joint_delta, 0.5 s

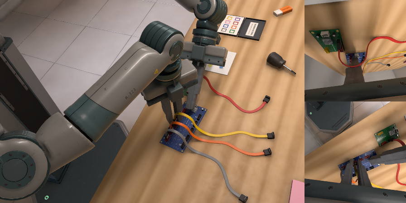R joints 41 16 -64 93 43 -98 110, 531 -41 37, 0 0 -100, 74 67 0, 14. L joints 33 24 -51 77 86 -63 -73, 564 14 27, -8 -75 -66, 99 -11 1, 0. Torso joints 886. Camera 694 -451 683, -29 55 -79, 95 28 -15

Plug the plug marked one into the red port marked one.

R497499500487500511492486 L499494492486485505502500 T499
